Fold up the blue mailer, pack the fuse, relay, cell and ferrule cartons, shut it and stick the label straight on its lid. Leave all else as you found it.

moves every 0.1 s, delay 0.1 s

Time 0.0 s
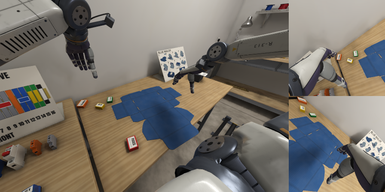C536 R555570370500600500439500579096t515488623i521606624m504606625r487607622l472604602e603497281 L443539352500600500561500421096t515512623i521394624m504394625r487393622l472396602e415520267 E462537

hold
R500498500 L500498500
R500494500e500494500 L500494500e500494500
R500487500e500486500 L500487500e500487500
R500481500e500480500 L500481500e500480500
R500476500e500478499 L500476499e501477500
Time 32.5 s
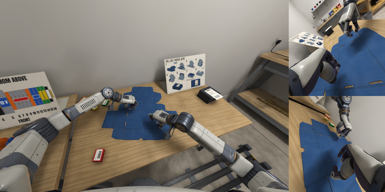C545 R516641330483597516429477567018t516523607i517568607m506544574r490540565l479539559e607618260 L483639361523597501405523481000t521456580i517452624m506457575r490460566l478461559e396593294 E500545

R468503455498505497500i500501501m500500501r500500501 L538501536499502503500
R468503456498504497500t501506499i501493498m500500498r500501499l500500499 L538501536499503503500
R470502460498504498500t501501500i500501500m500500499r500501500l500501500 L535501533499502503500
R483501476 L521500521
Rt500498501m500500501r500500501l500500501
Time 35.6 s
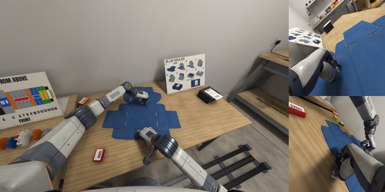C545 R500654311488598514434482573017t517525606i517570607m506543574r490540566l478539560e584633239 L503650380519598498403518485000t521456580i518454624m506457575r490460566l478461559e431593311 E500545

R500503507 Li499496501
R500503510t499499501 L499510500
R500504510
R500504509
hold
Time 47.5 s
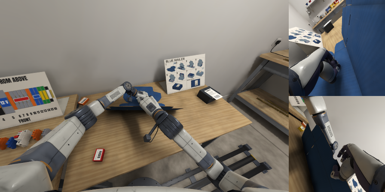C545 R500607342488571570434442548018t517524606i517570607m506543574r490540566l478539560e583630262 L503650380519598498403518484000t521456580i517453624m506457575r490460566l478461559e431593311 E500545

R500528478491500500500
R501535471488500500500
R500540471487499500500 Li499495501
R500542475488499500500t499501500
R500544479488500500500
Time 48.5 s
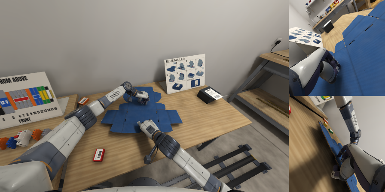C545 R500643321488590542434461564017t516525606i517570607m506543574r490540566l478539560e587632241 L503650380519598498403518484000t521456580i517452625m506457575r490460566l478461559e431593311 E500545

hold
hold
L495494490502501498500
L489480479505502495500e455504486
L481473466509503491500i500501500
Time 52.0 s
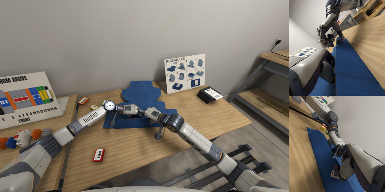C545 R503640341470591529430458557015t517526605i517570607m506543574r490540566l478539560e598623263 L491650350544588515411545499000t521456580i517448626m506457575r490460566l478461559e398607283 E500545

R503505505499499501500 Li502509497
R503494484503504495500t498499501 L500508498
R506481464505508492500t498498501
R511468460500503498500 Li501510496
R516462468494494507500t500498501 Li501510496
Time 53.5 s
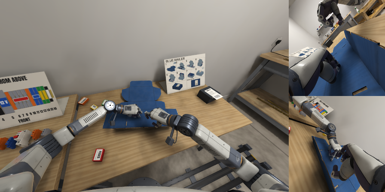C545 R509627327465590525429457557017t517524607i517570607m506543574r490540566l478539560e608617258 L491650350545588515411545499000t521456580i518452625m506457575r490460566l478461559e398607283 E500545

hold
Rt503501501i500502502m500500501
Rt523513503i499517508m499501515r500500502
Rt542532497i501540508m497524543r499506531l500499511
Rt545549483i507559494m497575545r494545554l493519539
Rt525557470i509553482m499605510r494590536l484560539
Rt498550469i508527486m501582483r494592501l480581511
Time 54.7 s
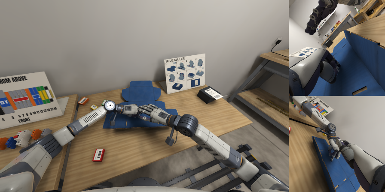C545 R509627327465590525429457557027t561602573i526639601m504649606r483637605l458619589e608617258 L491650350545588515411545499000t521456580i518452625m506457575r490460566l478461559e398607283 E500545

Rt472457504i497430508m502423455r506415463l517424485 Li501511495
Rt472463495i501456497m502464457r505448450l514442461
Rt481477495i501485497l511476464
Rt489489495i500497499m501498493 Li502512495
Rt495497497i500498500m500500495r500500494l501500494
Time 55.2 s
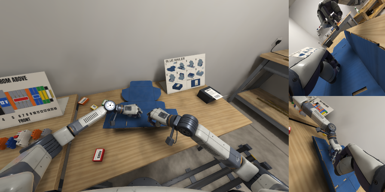C545 R509627327465590525429457557000t527549584i517551625m506544579r490540572l477539566e608617258 L491650350545588515411545499000t521456580i517451625m506457575r490460566l478461559e398607283 E500545

R502503505502494500500t497497498i500496499m500500496l500500496 L494500501498498503500
R507507514509482499500i500497499 L487481506495493504500
R511511521513475499500l500500499e534452531 L480466513491487506500i502510495
R512515520512476500500 L474464518487483507500i499497501
R510518517510480500500 L469471519485480508500i499493503
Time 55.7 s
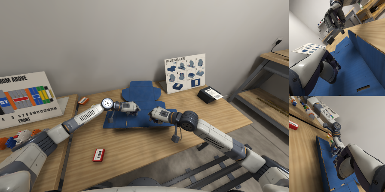C545 R511629331461588526419454536000t521544580i517546624m506543574r490540566l477538560e617607265 L486643352539591513409540488000t521456580i519462620m506457575r490460566l478461559e393601284 E500545

R505524512509481501500e494502508 L464476523483478506500i498491504e484469507
R502530508509479502500e482520501 L459478529482476503500e487472506
R499532503507482502500 L455482534481474499500
R499530501504490502500 L454485536480473497500
R499527500502496501500 L453490538481472494500i500499500
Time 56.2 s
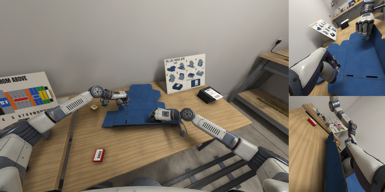C545 R513642336450583524414449499000t521544580i517546624m506543574r490540566l477538560e614607270 L467631365530595497421523443000t521456580i517453624m506457575r490460566l478461559e385587287 E500545

R500524499 L454498538484470490500
R500516499 L459509540487469487500
R500509499 L466519542488468485500i500502500
Ri500502501 L477529543490467484500e515514507
L487538545492466482500i500501500e521519509
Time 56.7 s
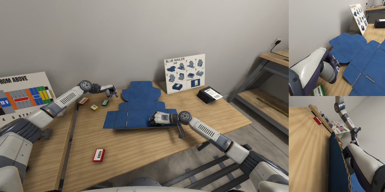C545 R513651337448582524415448495000t521544580i517547624m506543574r490540566l477538560e610612268 L446631385552585492465512407000t521456580i517452624m506457575r490460566l478461559e387587290 E500545

L495533533495475487500i500499501
L499519516498487494500
Ri500499500 L500505505
hold
hold
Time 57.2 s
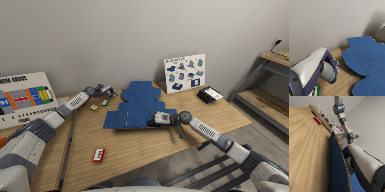C545 R513650337448582524415447495000t521544580i517549625m506543574r490540566l477538560e610612268 L442641398567574506502507400000t521456580i518453624m506457575r490460566l478461559e393593293 E500545

Ri500499500
hold
L500502502
Ri500498499
L500502502
hold
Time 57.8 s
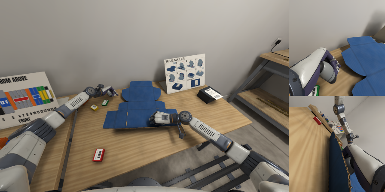C545 R513650337448582524415447495000t521544580i517549625m506543574r490540566l477538560e610612268 L442642399567574507502507400000t521456580i518453624m506457575r490460566l478461559e394593293 E500545

Ri500500501
hold
Ri500498500 L502503503500498499500
Ri501496499 L508509510500492497500
L516514515500488496500
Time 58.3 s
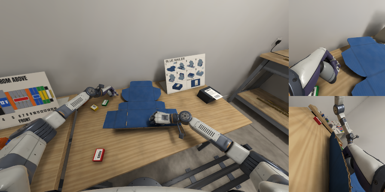C545 R513650337448582524415447495000t521544580i517550625m506543574r490540566l477538560e610612268 L443642400567574508504507400000t521456580i518453624m506457575r490460566l478461559e394593293 E500545

Ri501496499 L523510513499492496500
Ri501495498 L525500507497499495500
L518487499495504492500
L510476493493506489500
Ri500498499 L506469488492507488500
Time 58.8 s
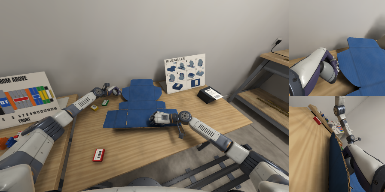C545 R513650337448582524415447495000t521544580i517547624m506543574r490540566l477538560e610612268 L453641403574566509511501401000t521456580i518453624m506457575r490460566l478461559e400595296 E500545

Ri500498499 L504465485492508487500
R500508499 L504468479495511486500i499499500
Ri500498500 L504474473498515486500i499498501e491502491
L506483467498516486500e493506490
L509490464498517485500e497510489
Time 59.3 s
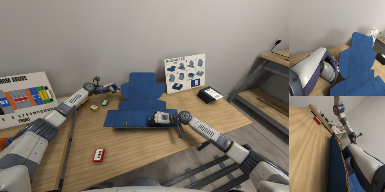C545 R513650337448582524415447495000t521544580i517548625m506543574r490540566l477538560e610612268 L456625391587547487490492401000t521456580i517451625m506457575r490460566l478461559e395593293 E500545

L513500464497516485500
L515506465497516486500i500501500
L519514468498515488500
L522519471500515491500i500502499
L524524475503515497500i501504499
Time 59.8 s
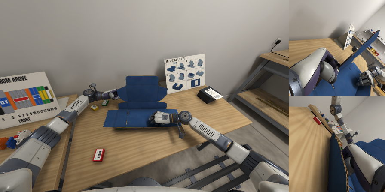C545 R513650337448582524415447495000t521544580i517548625m506543574r490540566l477538560e610612268 L463626372589525462462494408000t521456581i517449626m506457575r490460566l478461559e397601289 E500545

L526526478506514504500i500503499
L523527479511513513500
L518523479514512517500
L510514487511508512500
hold
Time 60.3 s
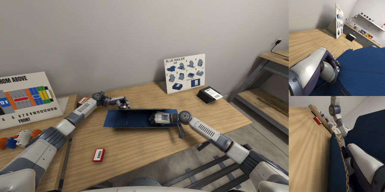C545 R513650337448582524415447495000t521544580i517549625m506543574r490540566l477538560e610612268 L473638360573545448442500419000t521456580i517454624m506457575r490460566l478461559e401604290 E500545

hold
L498502503498498501500i500498501
L492500512495494503500
L485498521492490505500i499498501e495488507
L478499524493488504500e492488504
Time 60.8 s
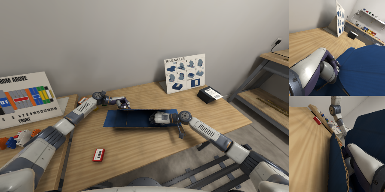C545 R513650337448582524415447495000t521544580i517549625m506543574r490540566l477538560e610612268 L472638362573547450445496417000t521456580i517452625m506457575r490460566l478461559e400603290 E500545

Ri501496498 L473502520496488502500e491492499
L471504516499490501500
Ri501496499 L471504515500492500500i500501500
Ri501494498 L474505513500493500500i500501500
Ri500497499 L478506512500494500500
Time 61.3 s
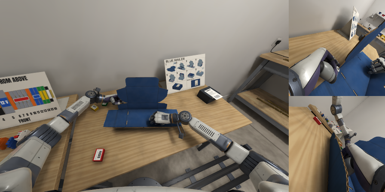C545 R513650337448582524415447495000t521544580i517549625m506543574r490540566l477538560e610612268 L458639372579546461461490409000t521455580i517450625m506457575r490460566l478461559e397599290 E500545

Ri501493497 L483507510502496502500i500503499
Ri501494498 L486506509504496504500
Ri501495498 L490505508507498507500i500502499
Ri501494497 L492505506510500509500i500501500
L495504505512500511500
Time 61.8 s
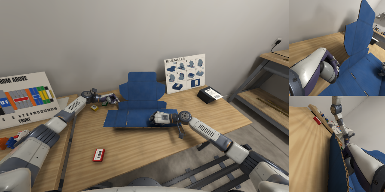C545 R513650337448582524415447495000t521544580i517547624m506543574r490540566l477538560e610612268 L451642376578555469467494406000t521456580i517453624m506457575r490460566l478461559e396599290 E500545

Ri501496498 L496504504514500511500i500499500
Ri501496498 L495503503514501511500
L492503502514501510500
L489502500514501510500
L487502498513500509500
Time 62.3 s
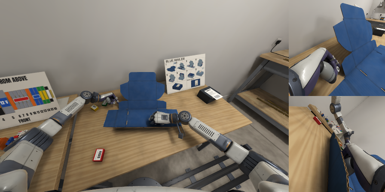C545 R513650337448582524415447495000t521544580i518546624m506543574r490540566l477538560e610612268 L447644378565574485465511407000t521456580i517452624m506457575r490460566l478461559e391598286 E500545

L491501498508500506500
Ri500497499 L497500500
hold
hold
R500506499 L500499499500502500500
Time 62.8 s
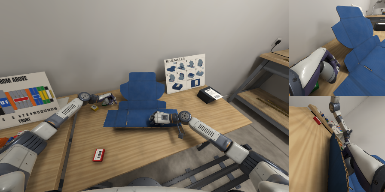C545 R513650337448582524415447495000t521544580i517547624m506543574r490540566l477538560e610612268 L444644378560580492464518408000t521456580i517452624m506457575r490460566l478461559e388598282 E500545

R503493503 L498490489505514505500e493491500
R508479509498501498500 L498479476511526510500
R515468515494507497500i500498499 L506475462515529511500
R521468516489512496500i500501500e520471510 L516477453516527508500
R526472516486515497500e521469508 L531484453517524504500
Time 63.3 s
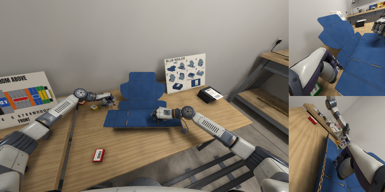C545 R516643340451584522414450500000t521544580i518544623m506543574r490540566l477538560e613607270 L444638368547587488438523425000t521456580i517452624m506457575r490460566l478461559e383594279 E500545

R529477517485516497500 L544491461517523500500
R533484517484518498500 L554500472518522498500
R535489516484519499500 L557506482518521498500
R537493516484519501500 L556512490518519498500e524521513
R538496517485519502500 L553516496517516499500
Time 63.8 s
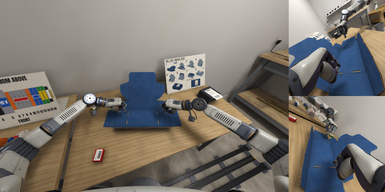C545 R534632349461591510419460543000t521543580i518544623m506543574r490540566l477538560e623594272 L469635350542591501413541471000t521456580i517452624m506457575r490460566l478461559e384598275 E500545

R537499518486519503500 L544519501515512500500
R535502520487518504500 L538520502513509500500
R527506525490517504500 L528521502510506501500
R519510531492516503500 L521521501506504501500
R511512536494515503500e489504517 L513522501503502500500
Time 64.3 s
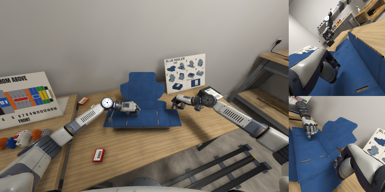C545 R550633358457590503438468572000t521543580i518544623m506543574r490540566l477538560e627589270 L488644351543589513410544496000t521456580i517452624m506457575r490460566l478461559e397608282 E500545

R507512536495513502500 L508521501
R503508523497508501500 L504514501
Li499496502
hold
Li499497501
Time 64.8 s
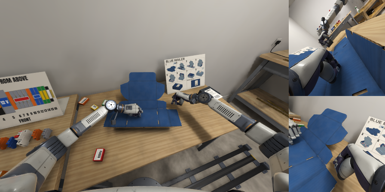C545 R554637372455589504453472584000t521543580i518544623m506543574r490540566l477538560e622591278 L492650352544588515411545499000t521456580i517454624m506457575r490460566l478461559e402611283 E500545

Li500499500
hold
Li500500501
R501501502 Li500498501
Li500500501
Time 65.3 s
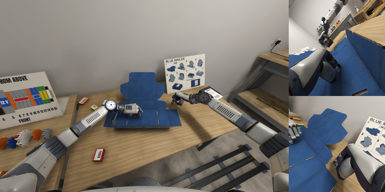C545 R554637372455589504453472584000t521543580i518544623m506543574r490540566l477538560e622591277 L492650352544588515411545499000t521456580i518454624m506457575r490460566l478461559e402611283 E500545

Li499497501
Li499497501
R500502502 Li499498501
Li499496501
R498508509500501501500
R494519522499502502500 Li499497501
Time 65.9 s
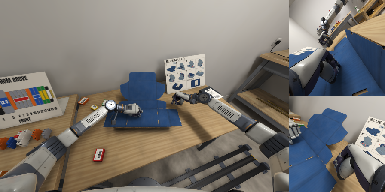C545 R554637372455589504453472584000t521543580i518544623m506543574r490540566l477538560e622591278 L492650352544588515411545499000t521456580i517454624m506457575r490460566l478461559e402611283 E500545

R486525528498502502500 Li499495501
R477522525
R475511510500500501500 Li499496501
R479498492500498501500
R487488479501497499500 Li498492502
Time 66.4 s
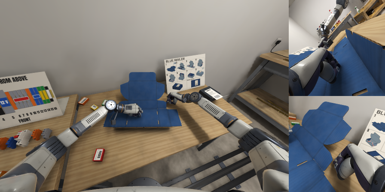C545 R545645381452588504455472585000t521543580i518544623m506543574r490540566l477538560e612598285 L492650352544588515411545499000t521456580i517452624m506457575r490460566l478461559e402611282 E500545

R491485474502496496500i500502501 Li500499500
R491487474503497494500i499503501e519483490 Li499495502
R488488476503497494500i499503501e515484494 Li500502500
R484489481502497495500i499504501 Li500503500
R480490489500496496500i499504501 Li500501500
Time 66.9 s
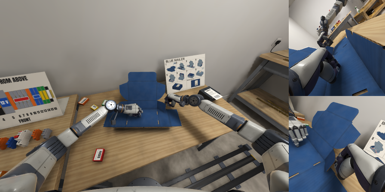C545 R539638368458591505449472581000t521544580i518546624m506543574r490540566l477538560e619592281 L492650352544588515411545499000t521456580i517453624m506457575r490460566l478461559e402611283 E500545

R477492497500496497500i499504501 Li501503499
R474494504502496499500
R472498509502497500500i499505502 Li500503498
R472501514501498500500 Li500502498
R473507516
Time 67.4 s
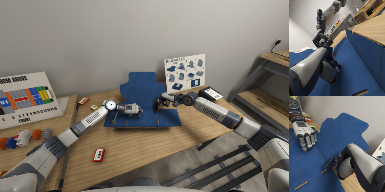C545 R527634366462592505443472577000t521544580i517547624m506543574r490540566l477538560e615592286 L492650352544588515411545499000t521456580i518455623m506457575r490460566l478461559e402611283 E500545

R475512517500501500500
R479516517500502500500 Li500501499
R483518516500503500500i499503501 Li500500499
R489516511
R495510506i500501500 Li500499500
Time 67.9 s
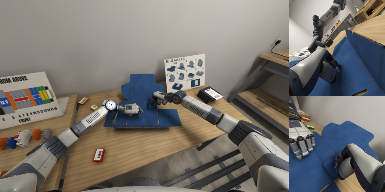C545 R515640374462592506444472578000t521544580i517551625m506543574r490540566l477538560e604597294 L492650352544588515411545499000t521457580i518456623m506457575r490460566l478461559e402611283 E500545

R505497497501501501500
R516484487502501502500 Li500499500
R527479480503500502500i500499500 Li499498500
R535484478e536484476
R539493476500500499500i500498500 Li499497501
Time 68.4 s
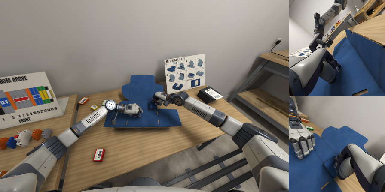C545 R520636371461592509445469578000t521544580i517551625m506543574r490540566l477538560e609596289 L492650352544588515411545499000t521457580i518455623m506457575r490460566l478461559e402611283 E500545

R541500471501501498500i500497499
R540505464502501498500 Li499497501
R538505460503501499500 Li499496501
R534504458502500499500
R531504456502499500500
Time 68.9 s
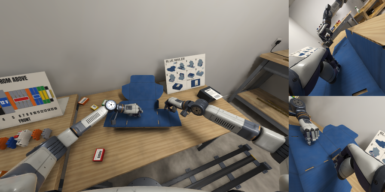C545 R540635354463592513446467577000t521544580i517548625m506543574r490540566l477538560e628587271 L492650352544588515411545499000t521456580i518454624m506457575r490460566l478461559e402611283 E500545

R525504457500496502500 Li499495502
R519505460498494503500
R514505463497493504500e511480475
R508504476497495503500e506492481 Li499495502
R503502491
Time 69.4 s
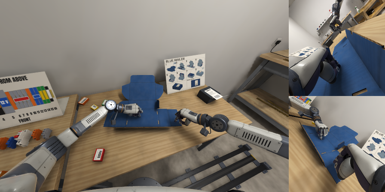C545 R552637331460591511442465574000t521544580i517548625m506543574r490540566l477538560e639573253 L492650352544588515411545499000t521456580i517453624m506457575r490460566l478461559e402611283 E500545

hold
Li499496501
Li499497501
R499504497499499501500
R495511484497496504500 Li499496501
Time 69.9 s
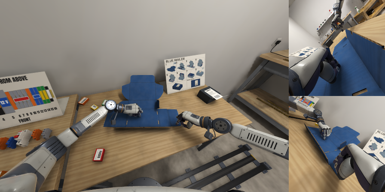C545 R553637328458590509441466573000t521544580i517548625m506543574r490540566l477538560e639573251 L492650352544588515411545499000t521456580i517453624m506457575r490460566l478461559e402611283 E500545

R487516478496494505500
R475518486497493503500 Li499495502
R472512505499495502500
R481498530501497502500 Li498492502
R490488543502499502500i500499500 Li499494502
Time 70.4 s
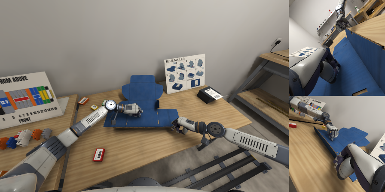C545 R544643322453588501436465569000t521544580i517548625m506543574r490540566l477538560e636580253 L492650352544588515411545499000t521456580i517453624m506457575r490460566l478461559e402611283 E500545

R491488541 Li499493502
R486492530i500501500e489509524 Li498493502
R481494520500498500500e489506524 Li500499500
R478494511500496500500 Li500499500
R474493502500495500500 Li500501500
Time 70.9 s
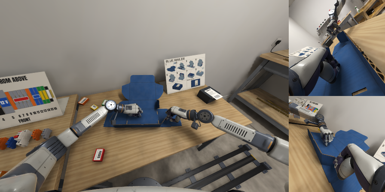C545 R537638339451587502436463567000t521544580i518545623m506543574r490540566l477538560e630587265 L492650352544588515411545499000t521456580i517449626m506457575r490460566l478461559e402611282 E500545

R472494494500495500500i499506502 Li500499500
R472497488500495500500 Li500499500
R473502484500495500500i499504501
R476507482500496500500i499504501 Li500502499
R478512481499496500500 Li500503499
